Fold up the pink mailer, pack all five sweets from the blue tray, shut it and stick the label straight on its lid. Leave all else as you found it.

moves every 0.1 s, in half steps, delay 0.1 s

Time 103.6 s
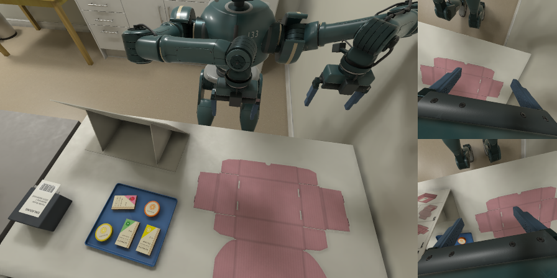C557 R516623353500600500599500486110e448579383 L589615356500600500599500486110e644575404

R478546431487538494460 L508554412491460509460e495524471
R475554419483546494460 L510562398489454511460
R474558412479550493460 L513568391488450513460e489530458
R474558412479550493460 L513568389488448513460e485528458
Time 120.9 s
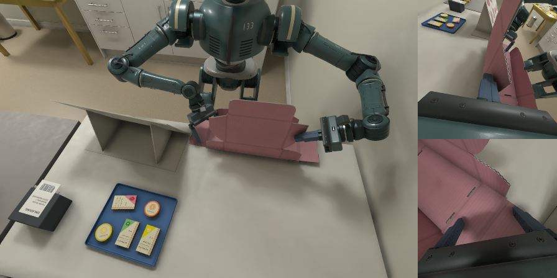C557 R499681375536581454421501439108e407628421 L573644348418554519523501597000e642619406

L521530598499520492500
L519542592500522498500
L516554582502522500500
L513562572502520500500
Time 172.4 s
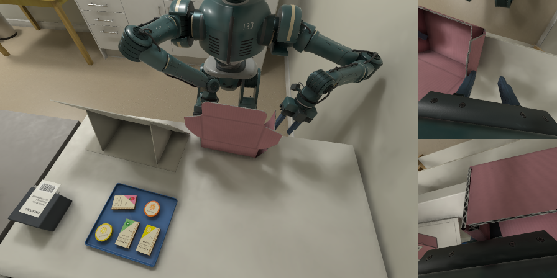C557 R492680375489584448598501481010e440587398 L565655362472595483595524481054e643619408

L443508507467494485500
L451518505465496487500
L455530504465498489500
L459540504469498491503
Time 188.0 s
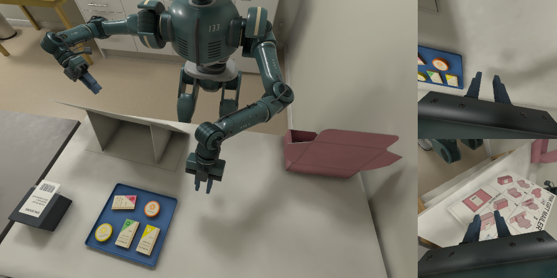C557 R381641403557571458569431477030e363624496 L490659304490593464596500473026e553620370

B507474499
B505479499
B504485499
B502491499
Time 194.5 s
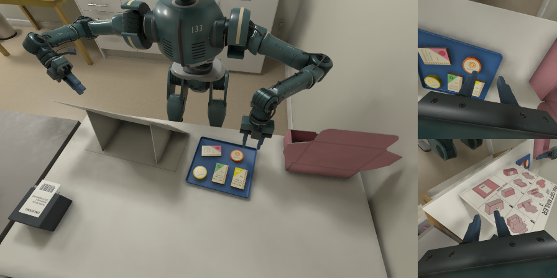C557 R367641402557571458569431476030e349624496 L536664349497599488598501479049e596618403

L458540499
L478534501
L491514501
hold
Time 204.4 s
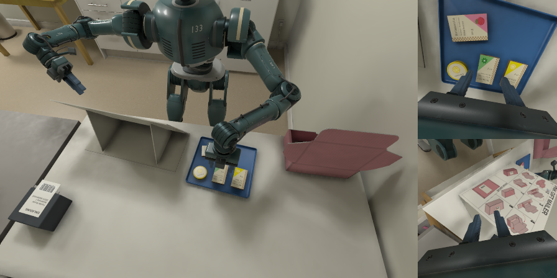C557 R367641403557571458569431476030e349624496 L508671329500600500596500472063e565626377

L501548498500500500460
L500526500500500500460
L498510499500500500460
L498500499500500500460
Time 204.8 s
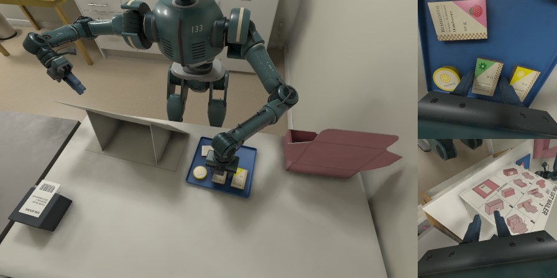C557 R367641403557571458569431476030e349624496 L508682328500600500596500472052e564630378

L500500500500500500490
L500500500500500500490
L500496500500500500490
L500476500
L502450501
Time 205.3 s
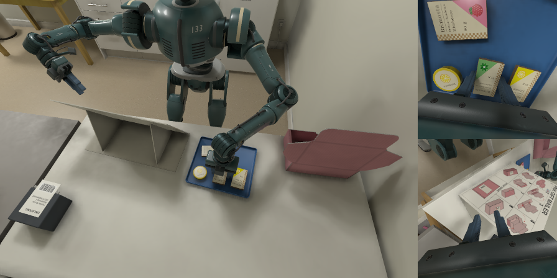C557 R367641403557571458569431476030e349624496 L508682328500600500596500472048e564630378

L511418499
L525398496
L553406492500498500500
L578432494500496500500
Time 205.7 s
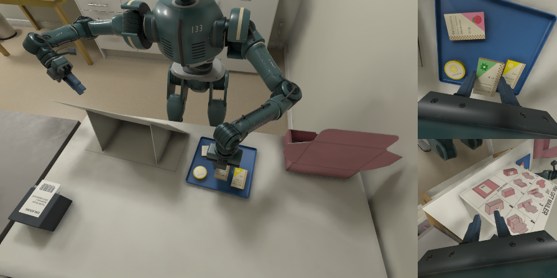C557 R367641403557571458569431476030e349624496 L511667328500600500596500472048e566624377

L588466515500492500500
L578486545500490500500e573488548
L559498583500490500500e579490560
L542500609502490501500
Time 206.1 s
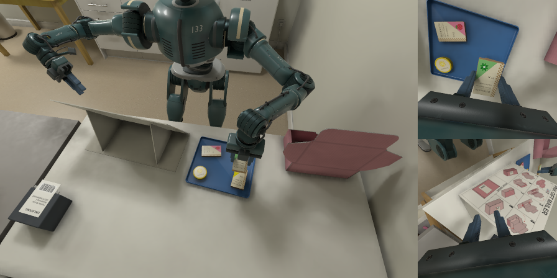C557 R367641402557571458568431476030e349624496 L527657331500600499597500477048e578619384

L540500613503490499500
L548502596503492499500
L573502558502494501500
L601502519
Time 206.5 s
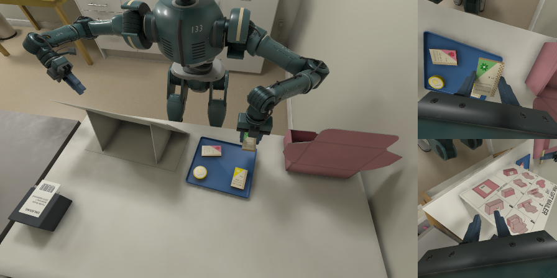C557 R367641403557571458568431476030e349624496 L536657353500600499599500483048e593617399

L619500491
L627502481
L626500477
L628502477
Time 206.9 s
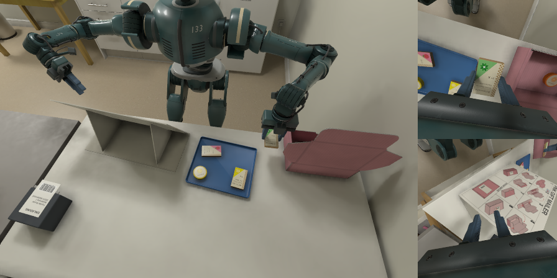C557 R367641403557571458568431476030e349624496 L559658353499600501599501485048e602612414

L625502479
L621506479
L601512481
L574516487
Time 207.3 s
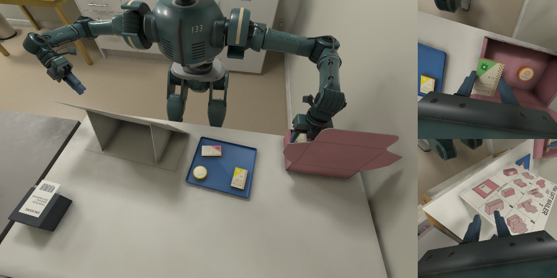C557 R367641403557571458568431476030e349624496 L585658349499600501599501485048e605609421

L540512492
hold
hold
hold
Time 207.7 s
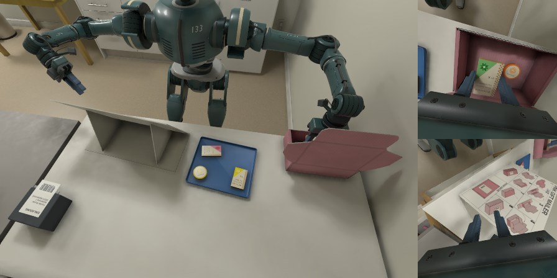C557 R367641403557571458569431476030e349624496 L596660347500600500599500485048e605609421

hold
hold
L497500501
hold
hold
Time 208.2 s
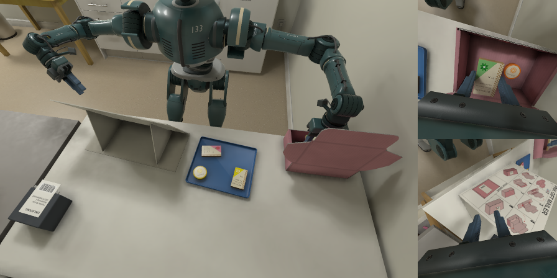C557 R367641403557571458569431476030e349624496 L595660347500600500599500485048e605609421

hold
L499530497
L497564497
L497588497
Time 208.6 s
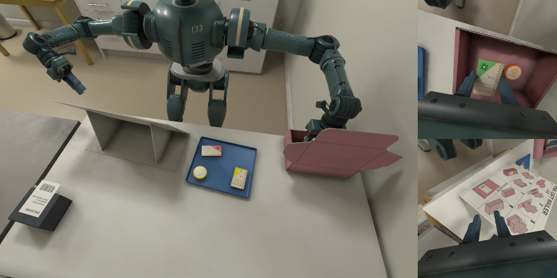C557 R367641403557571458569431476030e349624496 L595664347500600500599500485048e605609421

L499588497
L500570500
L500548500498500499513
L500524500
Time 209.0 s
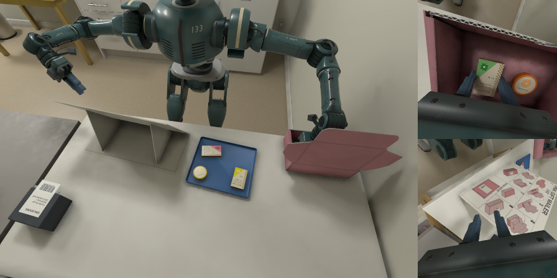C557 R367641402557571458569431476030e349624496 L595681347500600500599500485053e604612420

hold
hold
L500494500
L502470501
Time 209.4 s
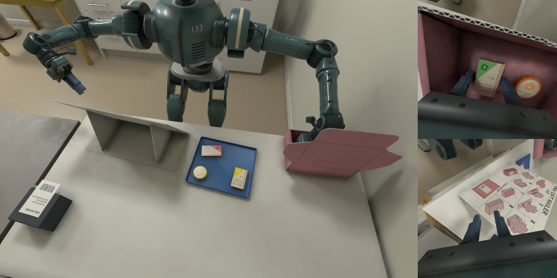C557 R367641403557571458569431476030e349624496 L595683347500600500599500485061e604613420

L500440500
L491410501
L478396503
L448412510
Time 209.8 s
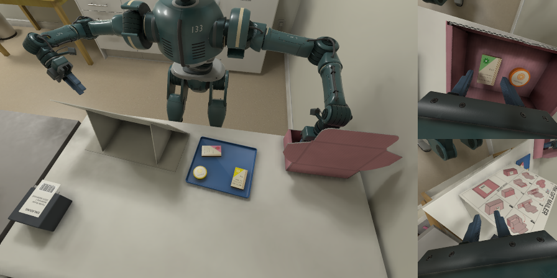C557 R367641403557571458569431476030e349624496 L594669347500600500599500485061e605610421

L415442516
L388474519
L375490519e492508472
L372498523e485508461
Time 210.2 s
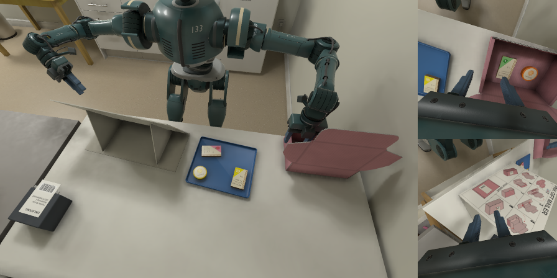C557 R367641403557571458569431476030e349624496 L575658350500600499599499485061e605610420

L372498523502500501503e479514451
L372500523e470524439
L375502519501502503500
L386500506499518502500
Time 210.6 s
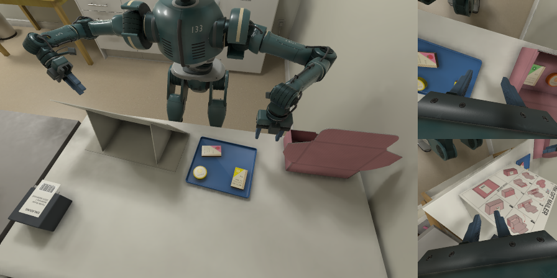C557 R367641403557571458569431476030e349624496 L549657355501600500599499485064e600613410

L405500489500538500500
L427500473500562500500
L439502469502584501500
L437502481500596500500
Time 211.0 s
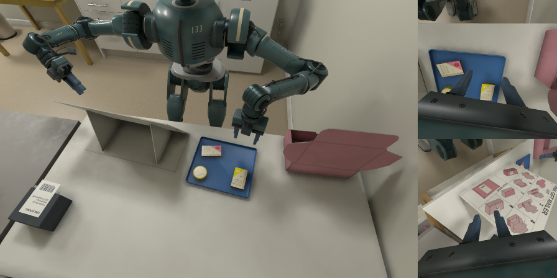C557 R367641402557571458569431476030e349624496 L530657352500600500589500453064e591618396

L427502499500600500500
L421500509499600502500
L420504511499596502500e450502460
L422522512500582500500
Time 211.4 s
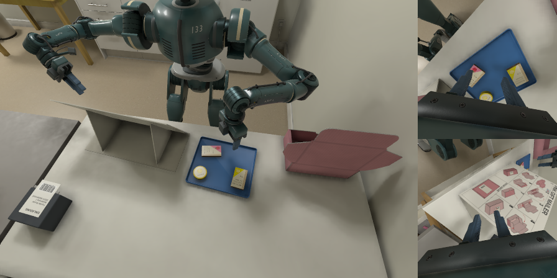C557 R367641403557571458569431476030e349624496 L515658352500600500536500407064e580621386

L429540510500562500500
L444554509500536500500
L460556506
L478536503499502502500
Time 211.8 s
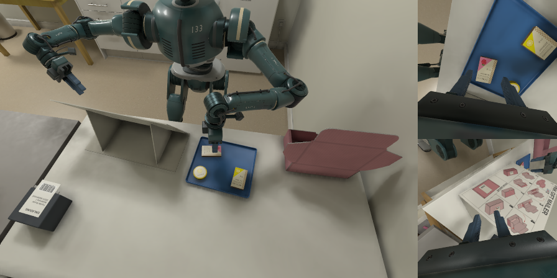C557 R367641403557571458569431476030e349624496 L501666353501600500498500400064e571624380

hold
L500500500
hold
hold
hold
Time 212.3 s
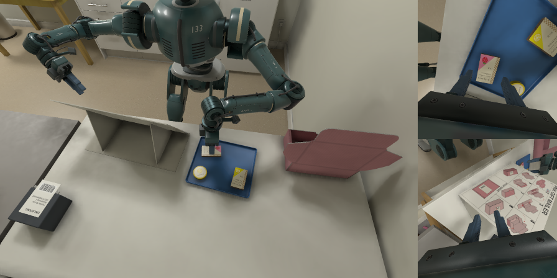C557 R367641403557571458569431476030e349624496 L500669354500600500498500400064e569626380

hold
L502500501
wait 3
L499532502
L497562501
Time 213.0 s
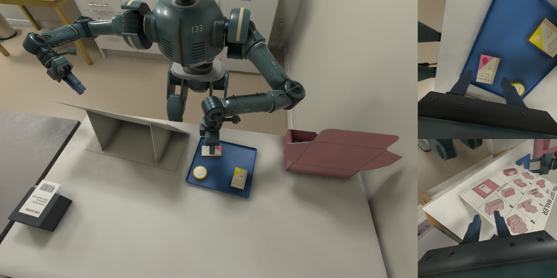C557 R367641403557571458569431476030e349624496 L500670354500600500498500400064e569627380

L499568502
L499548502500502500460
L499526502498502499460
L500510500498500499460
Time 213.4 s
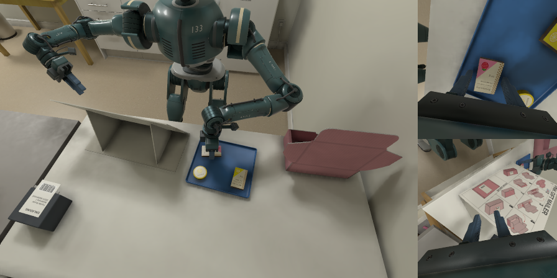C557 R367641403557571458569431476030e349624496 L500681354500600501498501400064e569631382

L500500500500500500460
L500500500500500500490
L500500500500500500490
L500496500500500500490
L500476500
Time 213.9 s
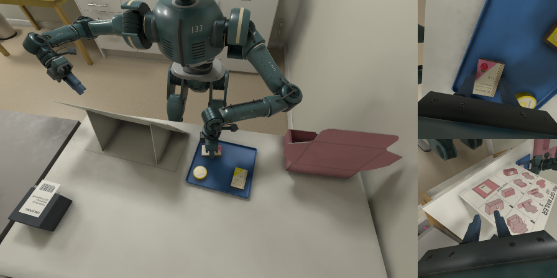C557 R367641403557571458569431476030e349624496 L500682354500600500498500400048e569632382

L503448499
L511416499
L525396500500496500500
L555406499500476500500
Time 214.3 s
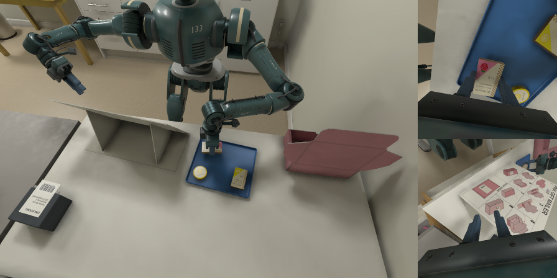C557 R367641402557571458569431476030e349624496 L500673354500600500498500400048e570628381

L580436499502454501500e561464533
L602468498502430501500e572470549
L610488499503410499500
L614498498501400498500
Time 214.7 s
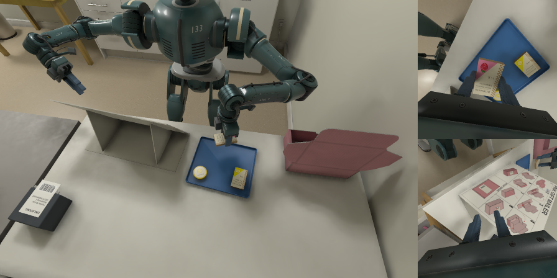C557 R367641403557571458568431476030e349624496 L516658354499600500528500404048e581620387

L614500498500400500500
L614500498500400500500
L615500496500404500500
L616500493500426500500
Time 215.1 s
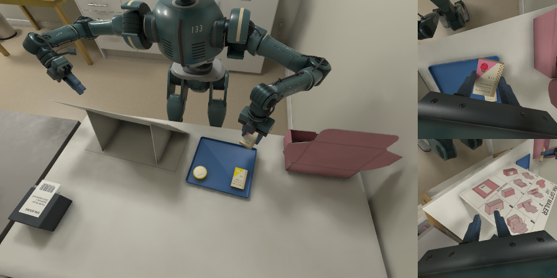C557 R367641403557571458568431476030e349624496 L540658354500600500585500447048e595616402

L622500488500450500500
L626500483500474500500
L630500482
L631502481
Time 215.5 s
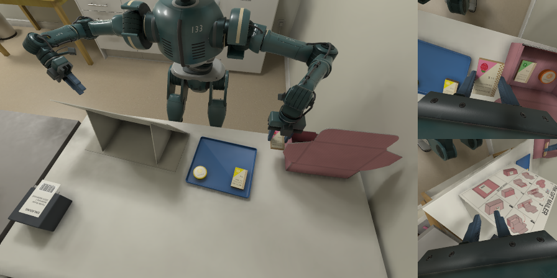C557 R367641403557571458568431476030e349624496 L565658351499600500599501484048e603611416

L625506481
L605512482
L576516487
L540512494
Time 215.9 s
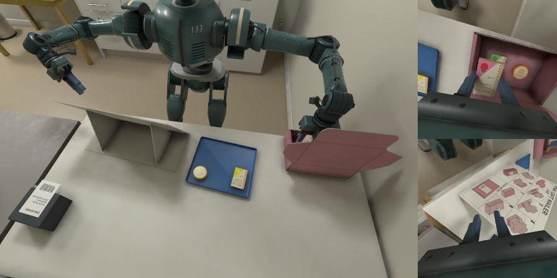C557 R367641403557571458569431476030e349624496 L590659348499600500599501485048e605609421

L511506497
hold
hold
hold
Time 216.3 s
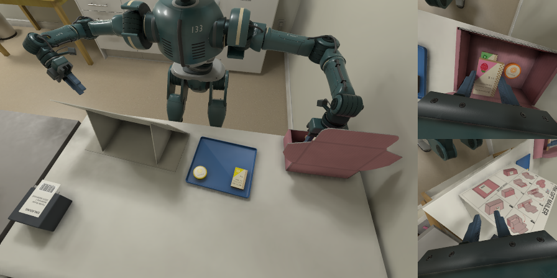C557 R367641403557571458569431476030e349624496 L595660347500600500599500485048e605609421

hold
L498500499
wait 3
L500526500
L500554500
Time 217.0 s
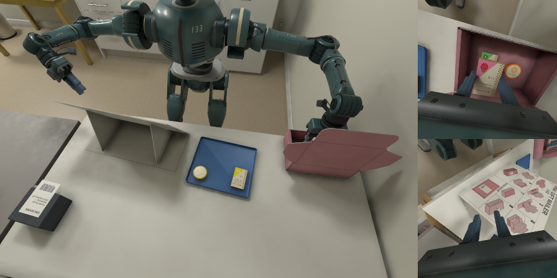C557 R367641403557571458569431476030e349624496 L595661347500600500599500485048e605609421

L500574500
L501576498
L500562500
L500542500500500500513
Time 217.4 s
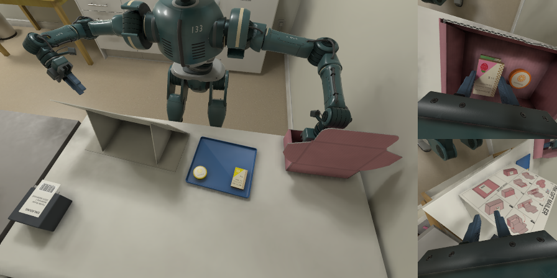C557 R367641403557571458569431476030e349624496 L595676347500600500599500485048e605611421

L500520500
hold
hold
L500494500
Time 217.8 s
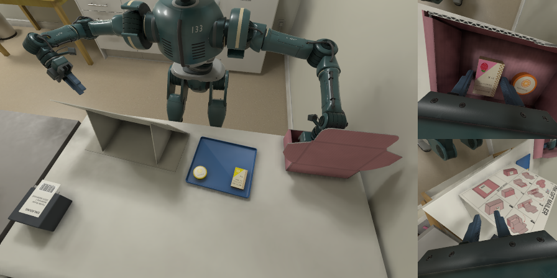C557 R367641403557571458569431476030e349624496 L595679347500600500599500485061e605612420

L500470500
L496438501
L480410504
L458404507
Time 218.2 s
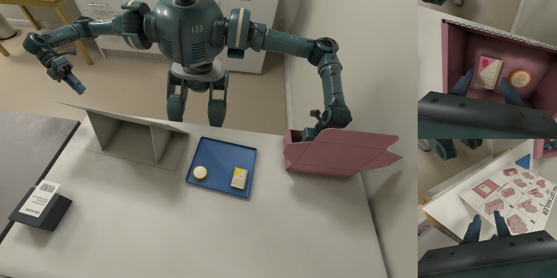C557 R367641403557571458569431476030e349624496 L594671347500600500599500485061e605611421

L422426514
L388460519
L368486523e492506472
L363498524500500500497e484512461
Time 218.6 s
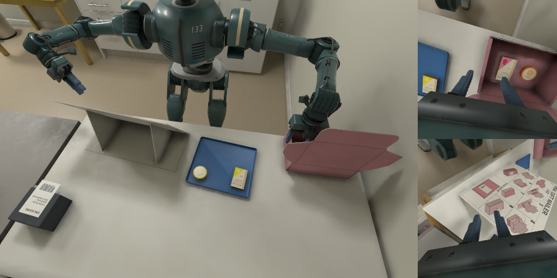C557 R367641403557571458569431476030e349624496 L576658350500600500599500485061e605610420

L361500525e479518451
L359502525e468524437
L368500511
L382500492502504501500
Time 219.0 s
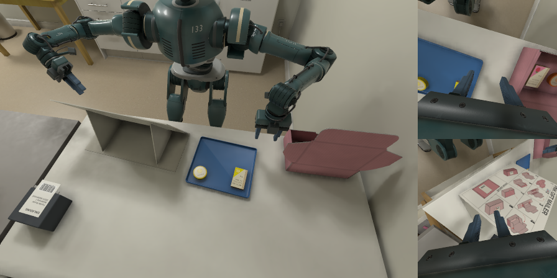C557 R367641403557571458569431476030e349624496 L547657355501600499599499485058e600613410

L412500449502510501500
L439500406501514503500
L461500377501516503500
L474504375499516502500
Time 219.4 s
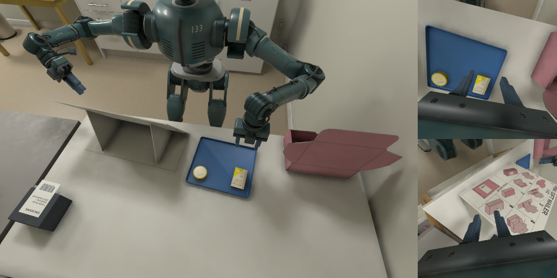C557 R367641402557571458569431476030e349624496 L531657342500600501598500478058e587619392

L487522401498516499500
L499542434498512499500e466504476
L494556468498508499500
L482556490
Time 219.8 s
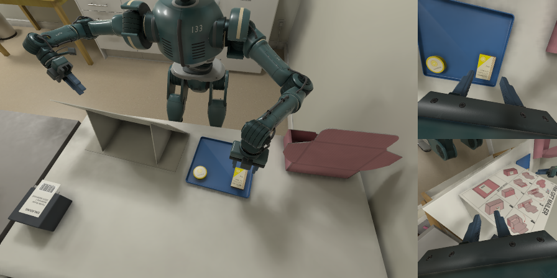C557 R367641403557571458569431476030e349624496 L528663323500600501595500469058e574620382

L483540501
hold
hold
hold
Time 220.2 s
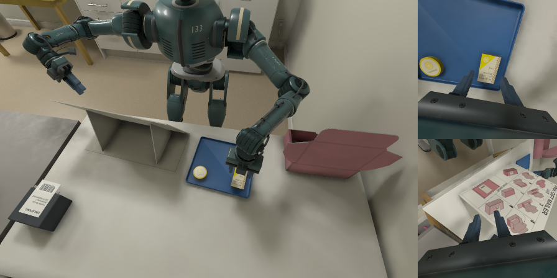C557 R367641403557571458569431476030e349624496 L525669323500600500595500468058e572623381

hold
hold
L502500501
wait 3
L503532499
L504562499500498500500
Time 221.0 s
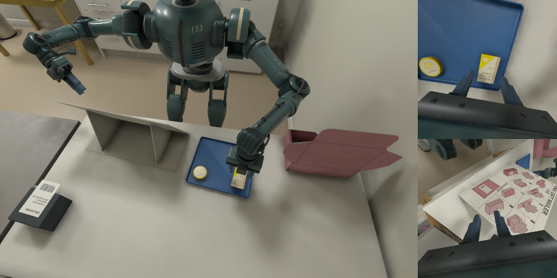C557 R367641403557571458569431476030e349624496 L526670323500600500595500467058e572623381

L504568499
L503550499500498500460
L500528500499500502460
L500510500500500500460
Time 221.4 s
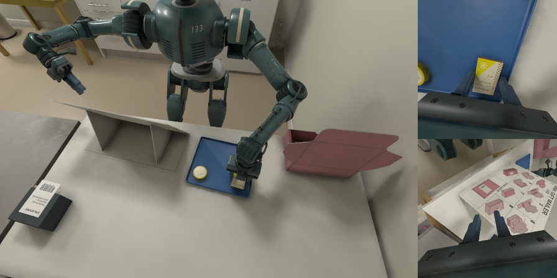C557 R367641403557571458569431476030e349624496 L526682323500600501595500469050e572628382

L502502501500500500490
L500498500500500500490
L500476500500500500490
L500446500
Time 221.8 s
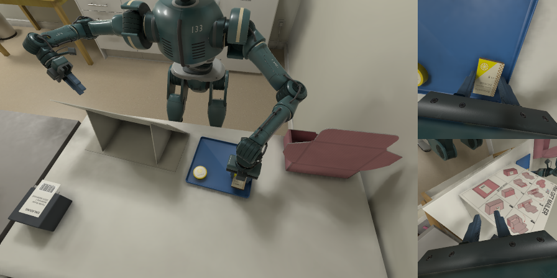C557 R367641403557571458569431476030e349624496 L526682323500600501595500468048e572628383

L502404501
L506380502e505452491
L506396508500498500500e506456494
L507434523500494500500e517472506
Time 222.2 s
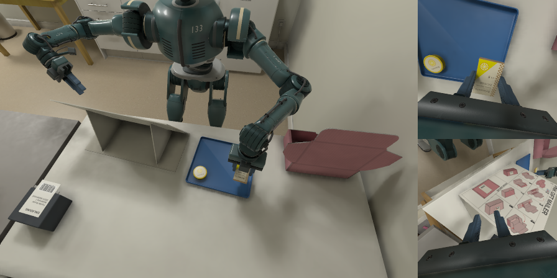C557 R367641403557571458569431476030e349624496 L527661323500600500595500469048e573622381

L513478561500488500500
L522502598500484500500
L528510623502484501500
L537504624502486501500
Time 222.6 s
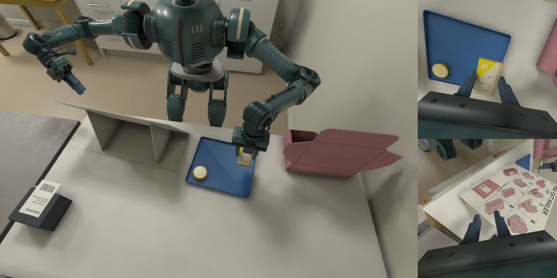C557 R367641403557571458568431476030e349624496 L530657338500600499597500477048e581619387

L561502594503488499500
L587502554503492499500
L615504515502496501500
L632502489
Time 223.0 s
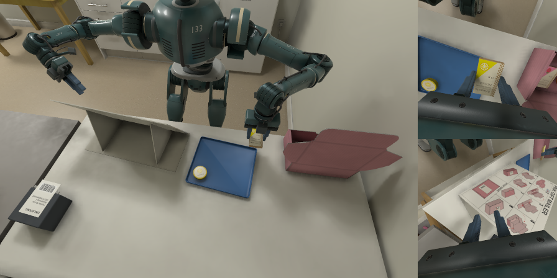C557 R367641403557571458568431476030e349624496 L548658355500600500599500484048e599615408

L642500478
L641502475
L639504475
L635504475
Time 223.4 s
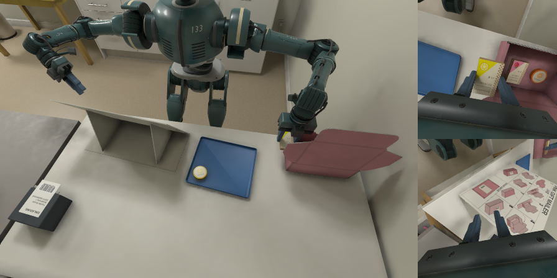C557 R367641403557571458568431476030e349624496 L574658351499600500599501484048e604611418

L612510481
L580516487
L545514492
hold
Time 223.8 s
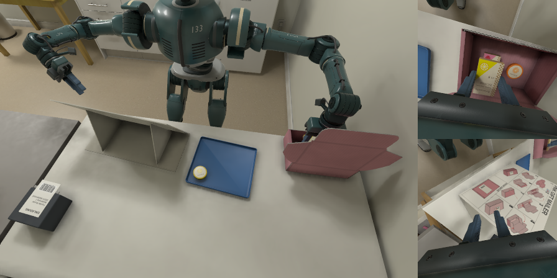C557 R367641403557571458569431476030e349624496 L595660347500600500599500484048e605609421

hold
hold
hold
L500542500
